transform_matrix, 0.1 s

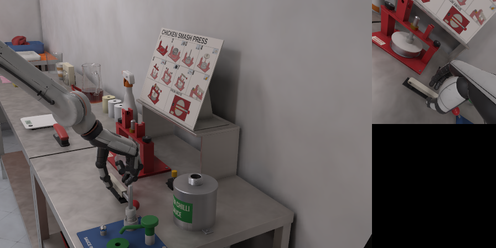R 556 -51 47, 0 0 -100, 100 2 0, 34, tips 21 39 177, 34 94 178, 9 94 178, -14 58 94, -30 56 85. Base. Camera 186 -1100 615, 47 82 -33, 87 -49 2
matrix: -0.023 1.000 -0.002 0.556 1.000 0.023 0.000 -0.051 0.000 -0.002 -1.000 0.047; gripper: 0.034; thumb: 0.021 0.039 0.177; index: 0.034 0.094 0.178; middle: 0.009 0.094 0.178; ring: -0.014 0.058 0.094; little: -0.030 0.056 0.085
base: 0.000 0.000 0.000

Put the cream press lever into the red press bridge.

matrix: -0.022 1.000 -0.001 0.556 1.000 0.022 0.000 -0.051 0.000 -0.001 -1.000 0.038
